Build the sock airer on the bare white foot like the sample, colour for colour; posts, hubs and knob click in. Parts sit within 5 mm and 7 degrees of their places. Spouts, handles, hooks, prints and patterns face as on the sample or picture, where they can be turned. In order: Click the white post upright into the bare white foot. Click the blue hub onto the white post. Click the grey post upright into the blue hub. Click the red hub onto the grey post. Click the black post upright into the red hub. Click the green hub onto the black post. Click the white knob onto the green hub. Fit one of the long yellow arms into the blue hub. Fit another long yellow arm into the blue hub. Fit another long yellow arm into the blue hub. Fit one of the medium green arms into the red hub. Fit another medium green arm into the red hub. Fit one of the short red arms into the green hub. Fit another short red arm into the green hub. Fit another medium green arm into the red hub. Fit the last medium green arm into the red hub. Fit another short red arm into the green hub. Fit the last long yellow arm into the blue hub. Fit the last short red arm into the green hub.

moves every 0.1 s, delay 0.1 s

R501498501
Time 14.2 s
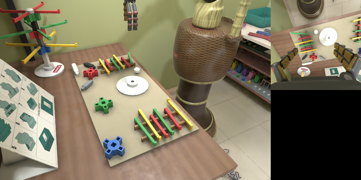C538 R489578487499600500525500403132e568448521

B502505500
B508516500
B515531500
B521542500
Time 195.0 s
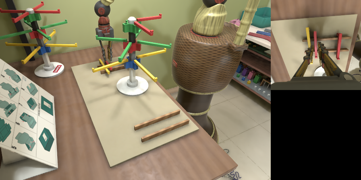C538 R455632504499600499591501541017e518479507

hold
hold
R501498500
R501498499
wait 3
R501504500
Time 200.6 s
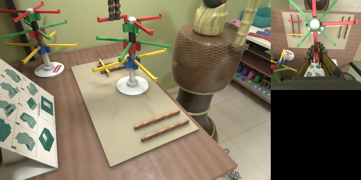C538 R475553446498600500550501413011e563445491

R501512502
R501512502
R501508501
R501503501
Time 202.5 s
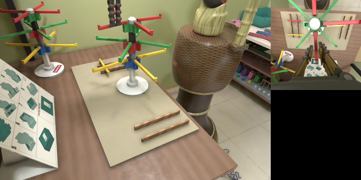C538 R475557446499600500550501413023e562446491

R491484519500504500500
R489492525500507500500
R488505531500512500500
R488519535500518500500
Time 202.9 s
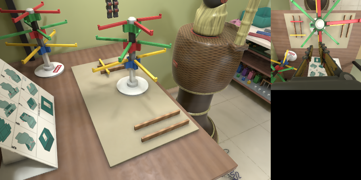C538 R472551452498600500545501411023e562445493

R489532539500525500500
R489541541500532500500
R489547542500535500500
R488550541500536501500
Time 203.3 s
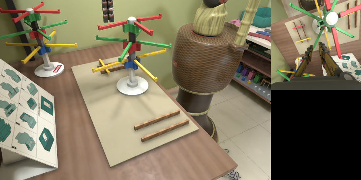C538 R467562467499600500514500401023e557448496

R487552539500536501500
R487554535500537501500
R487556531500537500500
R485557528500536501500
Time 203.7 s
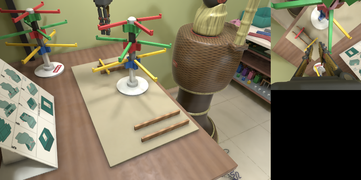C538 R461584482500600500464500407023e545454500

R485557527500535501500
R485558527500534501500
R485556525500530501500
R486553522500523501500
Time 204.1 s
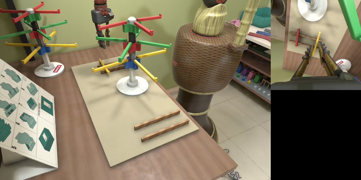C538 R455607493500600499424500435023e530466502

R488545516500515501500
R492535509501509501500
R494524504501504502500
R498515501
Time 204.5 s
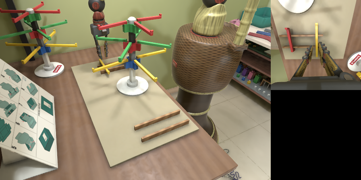C538 R449627500500600499411500455023e519478505

R499508500
R500503500
R500501500
hold
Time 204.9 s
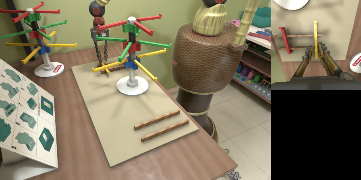C538 R448631500499600500410499456023e516482505

hold
Re490501498
hold
R501499500
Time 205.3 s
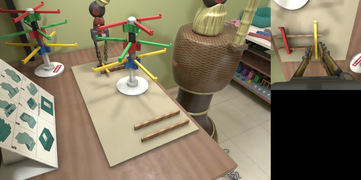C538 R448632500499600500410499456023e516482505

hold
hold
hold
R501498499
hold
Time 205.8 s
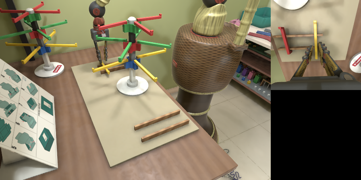C538 R448632500499600500410499456023e516481505

R501499499
R502499500
hold
hold
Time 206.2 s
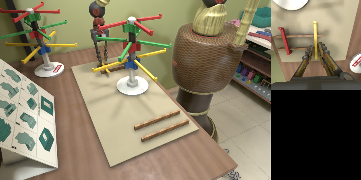C538 R448632500499600500410499456023e515481505

R501504501500501500500
R501510502
R501516502
R500516502499500500478
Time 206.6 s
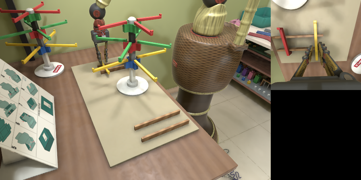C538 R449635500499600500410499457023e515483505

R500514501
R501510500
R501505500
hold
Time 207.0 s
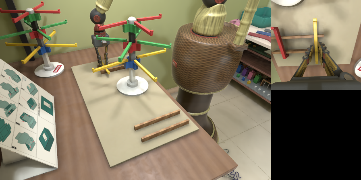C538 R448641500499600499410499457018e512487505

hold
hold
R501489500
R502478500500499500500
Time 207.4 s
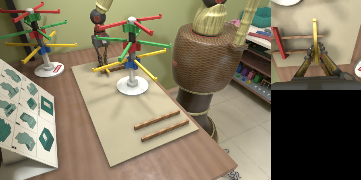C538 R448641501499600499410499457012e511487505

R503467499500495501500
R507464498500490500500
R510467495501480500500
R511474493501471500500
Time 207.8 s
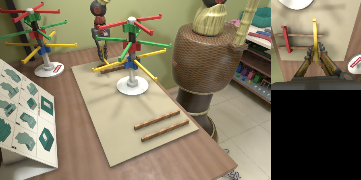C538 R450629500498600499414498448011e517480505

R512481492500463499500
R511483492500459499500
R511484493500457500500
R512484493500457500500
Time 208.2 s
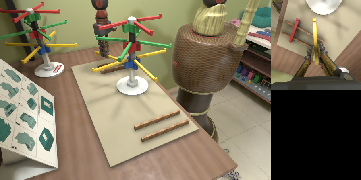C538 R454621497499600500452499412011e523473504

R512484493500457500500
R512484493500457500500
R512484494500457500500
R512484495500457500500
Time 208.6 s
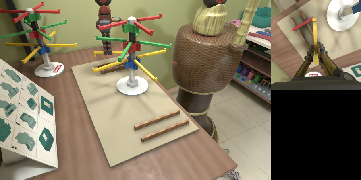C538 R459616494498600499510499400011e528468502

R513484495500457500500
R513484495500457500500
R514484495501457500500
R513484496501457500500
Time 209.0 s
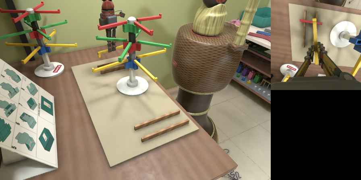C538 R464610491499600499564500423011e534463502

R514484496500457500500
R514484496500457499500
R514484496500456499500
R514485495500457500500
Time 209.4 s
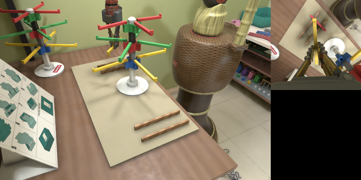C538 R469604489499600500596501473011e540459501

R514486494500458500500
R517487492500460500500
R517488489500466500500
R517491487500474500500
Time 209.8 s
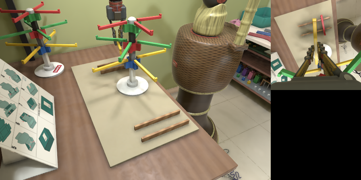C538 R475599486499600500595501530011e547455501

R514495487500483499500
R511499488500491499500
R506500492
R503500496
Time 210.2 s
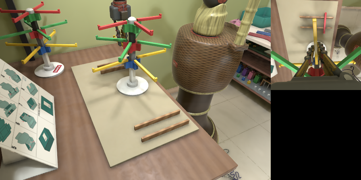C538 R480598481499600500587500550011e551453499

R502499500499500500500
hold
hold
hold
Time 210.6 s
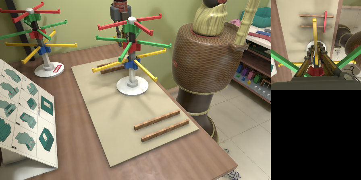C538 R480598480500600500587501550011e551453498

hold
hold
hold
R500498501
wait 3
